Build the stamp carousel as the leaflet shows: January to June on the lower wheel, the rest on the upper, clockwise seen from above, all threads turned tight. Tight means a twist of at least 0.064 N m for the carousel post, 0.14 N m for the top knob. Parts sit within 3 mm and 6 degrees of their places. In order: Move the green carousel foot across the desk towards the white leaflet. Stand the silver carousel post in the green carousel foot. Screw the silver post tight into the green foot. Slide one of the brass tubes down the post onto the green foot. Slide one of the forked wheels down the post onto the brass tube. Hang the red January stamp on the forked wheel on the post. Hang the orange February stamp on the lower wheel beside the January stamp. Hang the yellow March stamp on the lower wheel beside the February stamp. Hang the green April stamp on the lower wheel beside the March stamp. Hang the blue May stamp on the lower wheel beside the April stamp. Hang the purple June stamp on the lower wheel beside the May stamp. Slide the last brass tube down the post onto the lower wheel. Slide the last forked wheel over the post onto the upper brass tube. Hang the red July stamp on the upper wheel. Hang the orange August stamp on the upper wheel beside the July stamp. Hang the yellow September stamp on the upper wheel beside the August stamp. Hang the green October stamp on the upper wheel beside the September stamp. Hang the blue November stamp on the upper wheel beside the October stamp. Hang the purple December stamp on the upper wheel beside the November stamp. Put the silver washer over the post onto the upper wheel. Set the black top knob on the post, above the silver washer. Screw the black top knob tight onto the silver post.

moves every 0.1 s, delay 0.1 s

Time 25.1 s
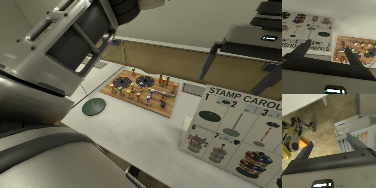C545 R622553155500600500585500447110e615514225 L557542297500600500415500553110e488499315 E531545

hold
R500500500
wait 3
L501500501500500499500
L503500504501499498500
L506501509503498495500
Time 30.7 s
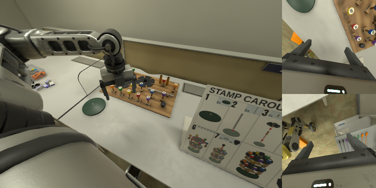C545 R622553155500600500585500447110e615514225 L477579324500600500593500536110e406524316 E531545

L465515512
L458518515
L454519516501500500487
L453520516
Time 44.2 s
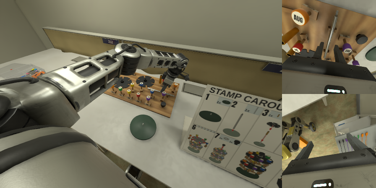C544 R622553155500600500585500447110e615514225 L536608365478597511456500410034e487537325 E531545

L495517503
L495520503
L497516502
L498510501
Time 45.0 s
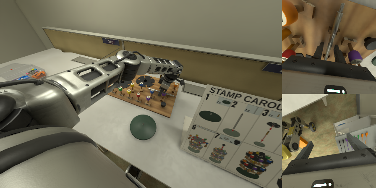C545 R622553155500600500585500447110e615514225 L533618366478597511456500410034e487543324 E531545

hold
hold
hold
hold
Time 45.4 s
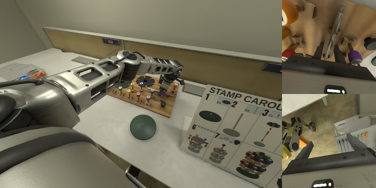C545 R622553155500600500585500447110e615514225 L533618366478597511457500410026e487543324 E531545

hold
hold
hold
L500491500
L500481500500501499500
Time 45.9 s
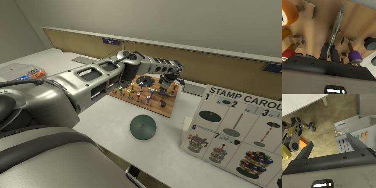C545 R622553155500600500585500447110e615514225 L533617366478597510457500410011e487543324 E531545

L499473498499501497500
L498471494497501494500
L495474489494501490500e465478513
L492479483493502486500
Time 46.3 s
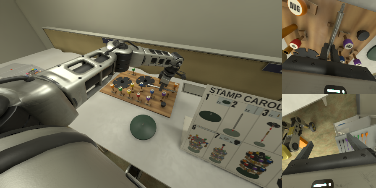C545 R622553155500600500585500447110e615514225 L533606364485598508455501410011e480536328 E531545

L490480479492502485500
L490478476491503484500
L490477475491503484500
L490477475490503483500
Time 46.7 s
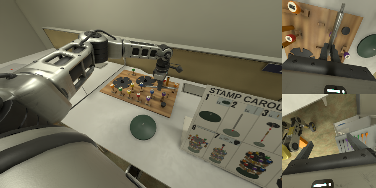C545 R622553155500600500585500447110e615515225 L528598355507600497452501412011e460530333 E531545

L490476476490503483500
L489477476490503484500
L490477475490503484500
L490478475490502484500
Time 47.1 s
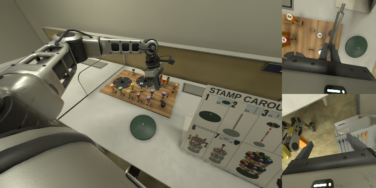C545 R622553155500600500585500447110e615515225 L524588345531594482448500414011e441530332 E531545

L489480475490502484500
L488484474490503485500
L487491473490503485500
L486497471489503484500
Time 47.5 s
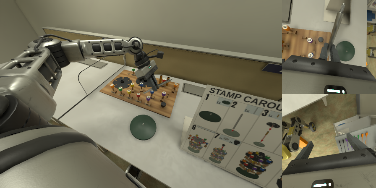C545 R622553155500600500585500447110e615515225 L519580334550580468445501416011e425533328 E531545

L486502470489503484500
L486504470489503485500
L485505469489503485500
L485505469489503485500
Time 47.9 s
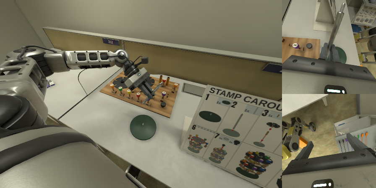C545 R622553155500600500585500447110e615514225 L513581321565561454442500419011e412538320 E531545

L485504470489503485500
L486504472489503486500
L489505477490503487500
L492507483491503489500
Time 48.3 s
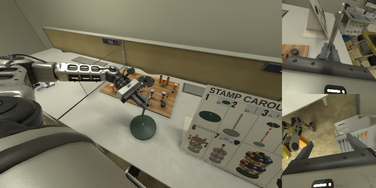C545 R622553155500600500585500447110e615515225 L506583308573537443439500421011e403541313 E531545

L495511490494502492500
L498513496496501495500
L500510499e504501504
L500505500e503499503
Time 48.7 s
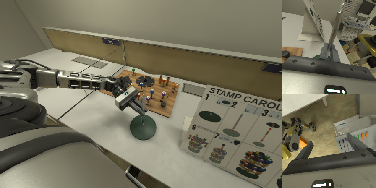C545 R622553155500600500585500447110e615514225 L505588305575524439437500422011e403544312 E531545

hold
hold
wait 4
L501500499
L501502498
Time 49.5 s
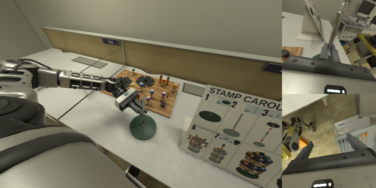C545 R622553155500600500585500447110e615515225 L505588305575524439437500422011e403544313 E531545

L501504498
L501505499
L500506500
L500506500
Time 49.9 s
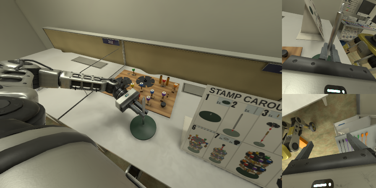C545 R622553155500600500585500447110e615515225 L505590304575524439437500422011e404545313 E531545

L500505500
hold
L500500500
hold
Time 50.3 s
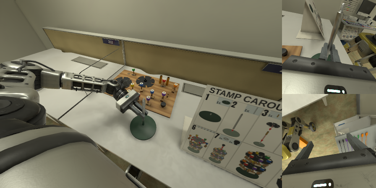C545 R622553155500600500585500447110e615514225 L505592304575524439437500422011e404546313 E531545

hold
hold
hold
hold
L500500499500500500529
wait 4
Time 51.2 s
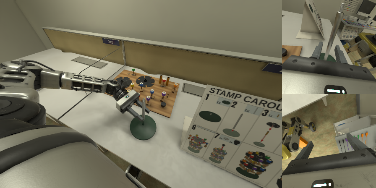C545 R622553155500600500585500447110e615515225 L505592304575524439437500422040e404546313 E531545

L500499500
L500498500501500500500
L500496501503499502500
L500494501504497505500
L499494500506496509500
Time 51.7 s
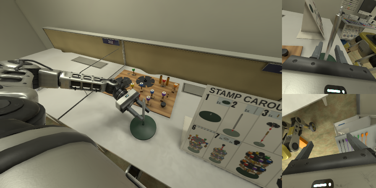C545 R622553155500600500585500447110e615515225 L505590304575528440438501422040e403545313 E531545

L499494500509495512500
L500493501510493514500
L500493501510493515500
L500493501509493515500
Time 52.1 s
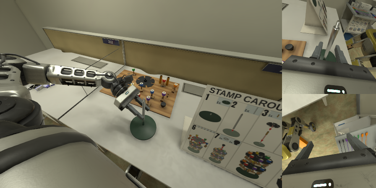C545 R622553155500600500585500447110e615515225 L505588304573548452445501417040e400539310 E531545

L500494501508493515500
L499494501508493516500
L499493501508493516500
L499493501508493516500
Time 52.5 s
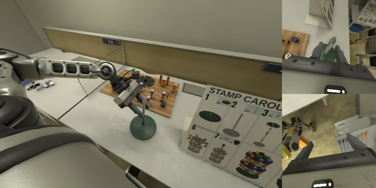C545 R622553155500600500585500447110e615515225 L505585304564570467453500412040e399536310 E531545

L499494501507493516500
L499494501507493516500
L499493501507493517500
L499492501506493517500
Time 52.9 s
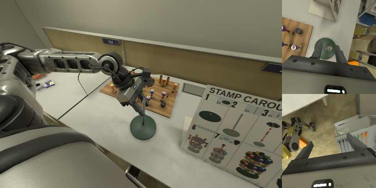C545 R622553155500600500585500447110e615515225 L504582305548586481462501407040e405535315 E531545

Re500500500 L499493501505493517500e530488521
L498493501505493517500
L498493501505493517500
L498493501504493517500
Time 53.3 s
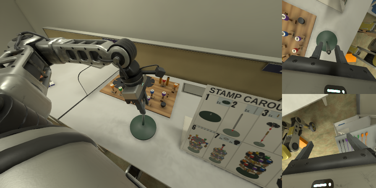C545 R622553155500600500585500447110e615514225 L504578305526596493472500404040e417530324 E531545

L498493501504494516500
L499493500503495514500
L499494500502496511500
L499496500501498506500
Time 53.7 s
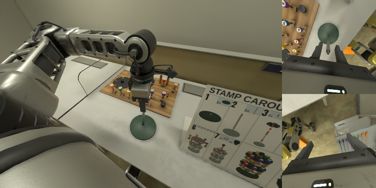C545 R622553155500600500585500447110e615514225 L503575306504600500481500402040e432525330 E531545

L499497500
hold
hold
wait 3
L500500500500478500482
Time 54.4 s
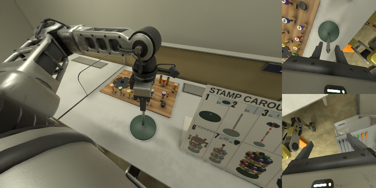C545 R622553155500600500585500447110e615514225 L503574306501600500482500402040e435524330 E531545

L500500500500456500500
L500500500500447500500e500493499
L500501501499447500500
L500500501499447500500
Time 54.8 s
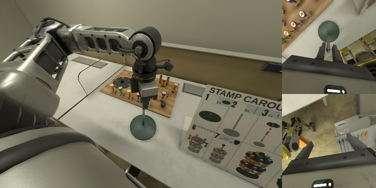C545 R622553155500600500585500447110e615514225 L503574306501600500533500406022e435523330 E531545

L499500501500446500500
L500500500500446500500
L500500500500447500500e499494499
L500500500500447500500
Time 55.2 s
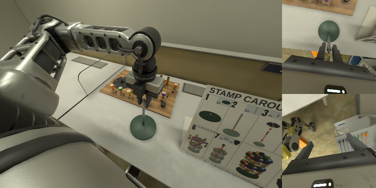C545 R622553155500600500585500447110e615514225 L502575306501600500591500458022e434522330 E531545

L500500501500447500500
L500500501499447500500
L500500501499450500500
L500500500500468500500
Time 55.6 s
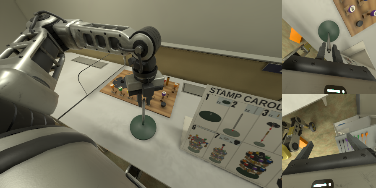C545 R622553155500600500585500447110e615514225 L502574306501600500594499535022e434520330 E531545

hold
hold
hold
L500500500500500500487
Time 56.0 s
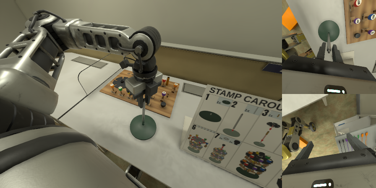C545 R622553155500600500585500447110e615514225 L502574306501600500580499560022e434519329 E531545

hold
hold
hold
L500500500500512500500e499498500
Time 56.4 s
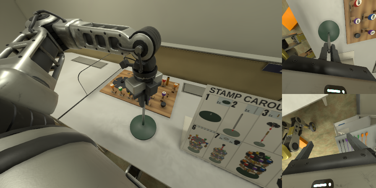C545 R622553155500600500585500447110e615514225 L502574306500600500580500560012e434519329 E531545

L500500500500534500500
L500500500500549500500
L500500500500553500500
L500500500500554500500e500501500
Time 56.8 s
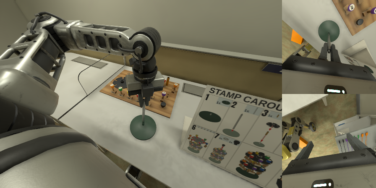C545 R622554155500600500585500447110e615515225 L502575306500600500599500511012e434520330 E531545

L500500500500554500500
L500500500501554500500
L500500500501554500500
L500500500500554500500
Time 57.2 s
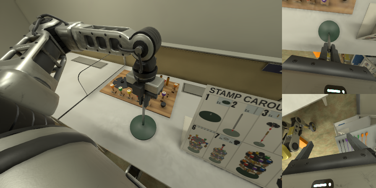C545 R622553155500600500585500447110e615515225 L502575306500600500577500436012e434522330 E531545

L500500500500554500500e500502500
L500500500500554500500
L500500500500555500500
L500500500500554500500
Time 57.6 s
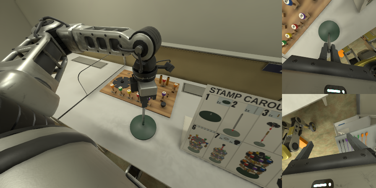C545 R622553155500600500585500447110e615514225 L502574306500600500507500400012e434523330 E531545

L500500500500554500500
L500500500500554500500e500500500
L500500500500554500500
L500500500500554500500
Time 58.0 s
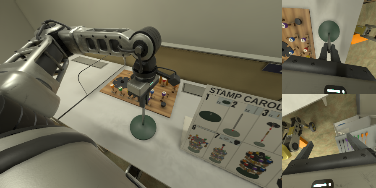C545 R622553155500600500585500447110e615514225 L502575306500600500433500426012e435525330 E531545

L500500500500554500500
L500500500500554500500
L500500500500554500500e501501500
L500500500500554500500
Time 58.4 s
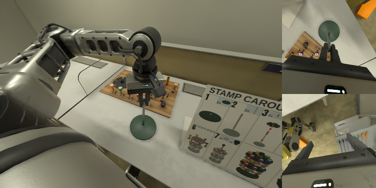C545 R622553155500600500585500447110e615514225 L502575306500600500400500497012e435527331 E531545

L500500500501555500500
L500500500501555499500
L500500500500554500500
L500500500500554500500e500501500
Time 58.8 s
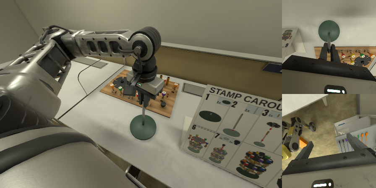C545 R622553155500600500585500447110e615514225 L502574306501600500429500571012e435528331 E531545

L500500500500554500500
L500500500500542500500
L500500500500520500500
L500500500500505500500
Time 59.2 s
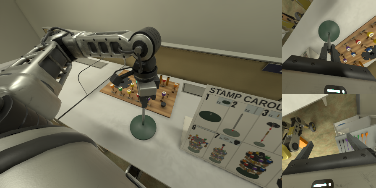C545 R622553155500600500585500447110e615514225 L502575306500600500489500599012e435529331 E531545

hold
hold
L500500500500500500510
hold
hold
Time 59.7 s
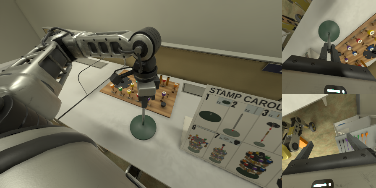C545 R622553155500600500585500447110e615514225 L502575306500600500490500600020e435529331 E531545

hold
L500500500500488500500
L500500500500466500500
L500500500500451500500e498495500
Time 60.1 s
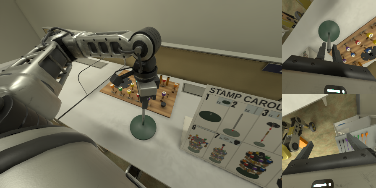C545 R622553155500600500585500447110e615514225 L502575306500600500477500597022e435529331 E531545

L500500500500447500500
L500500500500446500500
L500500500500446500500
L500500500500446500500e497495500
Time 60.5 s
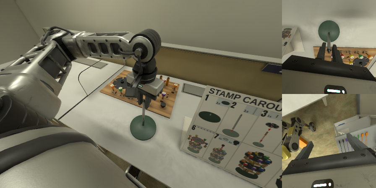C545 R622554155500600500585500447110e615515225 L502575306500600500414500552022e435529331 E531545

L500500500500446499500
L500500500500446499500
L500500500499446500500
L500500500499446500500e499495499
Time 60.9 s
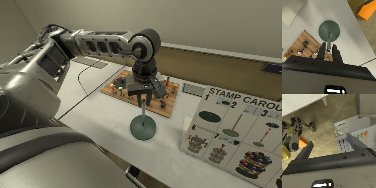C545 R622554155500600500585500447110e615515225 L502575306501600500403501474022e435527331 E531545

L500500500500446500500
L500500500500446500500
L500500500500446500500
L500500500500446500500
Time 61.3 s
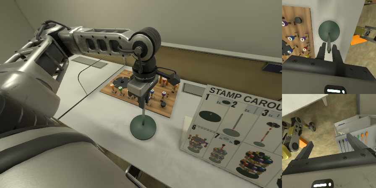C545 R622553155500600500585500447110e615514225 L502575306500600500452500412022e434525330 E531545

L500500500500446500500e500493499
L500500500500446500500
L500500500500446499500
L500500500500446499500
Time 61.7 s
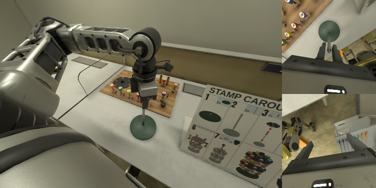C544 R622553155500600500585500447110e615514225 L502575306500600500530500405022e434523330 E531545

L500500500499446500500
L500500500499446500500e500495499
L500500500500446500500
L500500500500446500500
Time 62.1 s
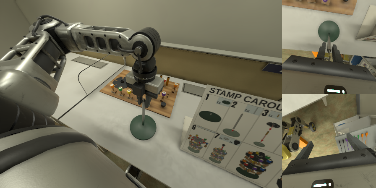C545 R622553155500600500585500447110e615514225 L502575306501600500590499456022e434522330 E531545

L500500500500446500500
L500500500499446500500e500492498
L500500499499446500500
L500499500500457500500
